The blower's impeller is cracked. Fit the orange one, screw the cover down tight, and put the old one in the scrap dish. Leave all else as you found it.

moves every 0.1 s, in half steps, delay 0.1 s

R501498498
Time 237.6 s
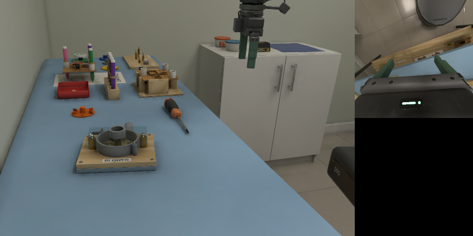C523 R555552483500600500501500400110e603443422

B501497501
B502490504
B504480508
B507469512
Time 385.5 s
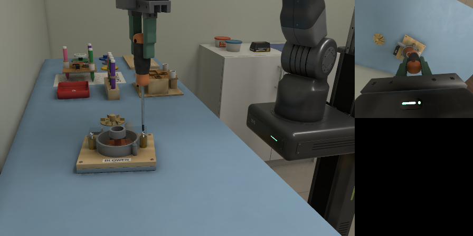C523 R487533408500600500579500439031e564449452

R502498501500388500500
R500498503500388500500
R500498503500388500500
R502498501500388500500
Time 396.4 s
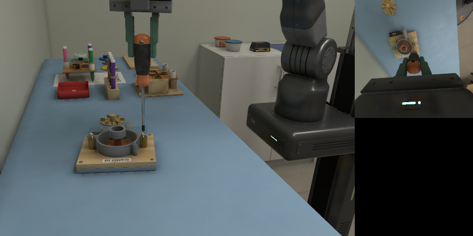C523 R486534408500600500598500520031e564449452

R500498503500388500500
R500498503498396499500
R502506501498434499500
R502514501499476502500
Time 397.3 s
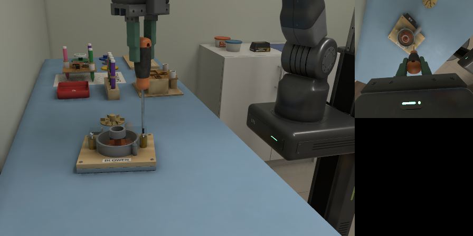C523 R486535408500600499560501580031e563449452

R502504501500570500500
R502504501500582500500
R503504503500584500500
R503504503500586500500
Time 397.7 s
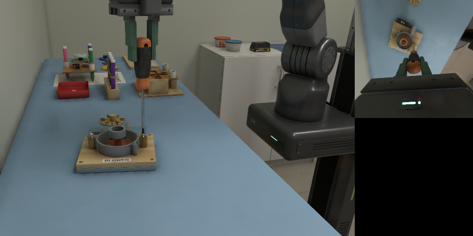C523 R486535408500600499591501542031e563449452

R503504503500586500500
R502504501500584500500
R502504501500584500500
R502504501500584500500
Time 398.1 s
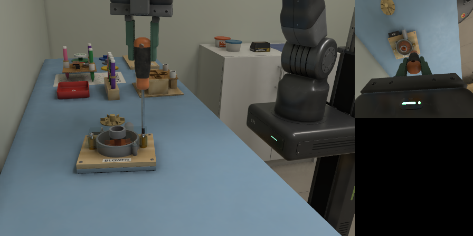C523 R487535408499600500596501473031e564449452

R502504501500584500500
R502504501500586500500
R502504501500586500500
R502504501500586500500
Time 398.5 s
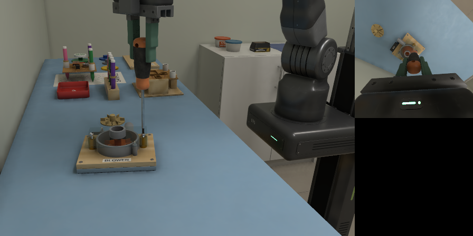C523 R487535408499600500569500427031e563449452

R502504501500588500500
R502504501500588500500
R502504501500584500500
R502504501500566500500
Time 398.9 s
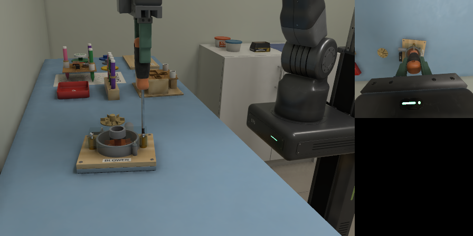C523 R487535408500600500514501401031e563449452

R502504501500546500500
R502504501500536500500
R502498501500500500500
hold
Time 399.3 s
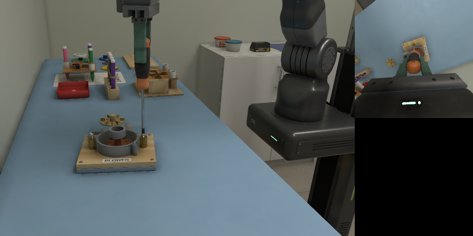C523 R487535407500600501487501401031e563449452

hold
hold
hold
R502492504
R500486503500492500500
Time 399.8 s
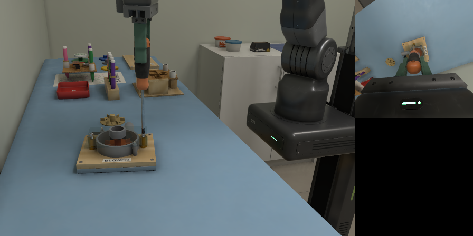C523 R487535407500600501492501400031e563449452

R497480503500454500500
R493478502500414500500
R487480503500396500500
R482484500500394500500
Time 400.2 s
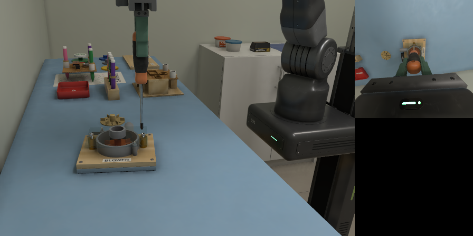C523 R485531408500600501535501406031e563449452

R474488500500396500500
R470490499500396500500
R467490499500394500500
R463492498499394502500
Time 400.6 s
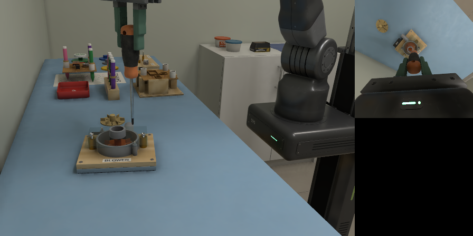C523 R479529407500600500592500460031e558452450

R461494497499396502500
R461496497500396500500
R463500498500396500500
R463502498500396500500
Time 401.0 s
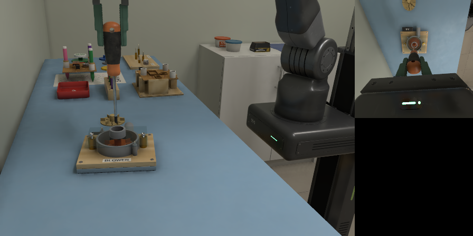C523 R470528406500600500593500538031e551456447

R466502498500394500500
R470504496499394502500
R474506497499394502500
R478508498500394500500
